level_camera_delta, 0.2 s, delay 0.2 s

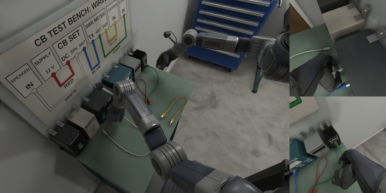R 71 652 681, -48 70 -53, -25 47 84, 12, tips 17 28 106, 17 66 108, 6 43 74, -10 40 66, -21 39 60. L -159 715 442, -10 81 58, 39 -50 77, 0, tips 17 -37 106, 19 -56 108, 6 -45 63, -10 -43 56, -22 -42 51. Base. Camera 1602, 0 80 60, 100 1 0

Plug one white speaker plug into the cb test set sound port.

R500500500500500500501t500501500i500500500m500500500r500500499l500500500 L492498506500500500500t504478484i505521483m500500500r500500500l501501501 B500500500
